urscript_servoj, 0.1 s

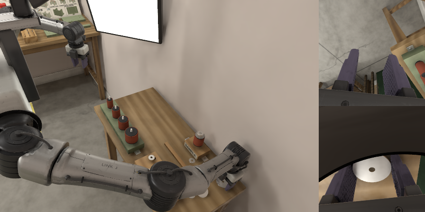R joints 75 42 -90 48 88 -75 7, 645 -454 12, 0 0 -100, 0 -100 0, 54. L joints 100 80 -99 135 92 -90 99, 351 349 189, 0 0 -100, 70 -72 0, 39. Torso joints 273. Base. Camera 131 -699 842, 42 61 -67, 85 -53 6
servoj([1.3029, 0.7295, -1.5712, 0.8460, 1.5388, -1.3044, 0.1243]) # right
rq_move(109) # right
servoj([1.7499, 1.3904, -1.7257, 2.3483, 1.6076, -1.5641, 1.7292]) # left
rq_move(149) # left
set_torso([0.273])
set_base([0.000, 0.000, 0.0000])

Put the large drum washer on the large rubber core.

servoj([1.3447, 0.7464, -1.6166, 0.8834, 1.5674, -1.3112, 0.1448]) # right
rq_move(136) # right
servoj([1.7524, 1.3892, -1.7238, 2.3480, 1.6112, -1.5663, 1.7300]) # left
set_torso([0.272])
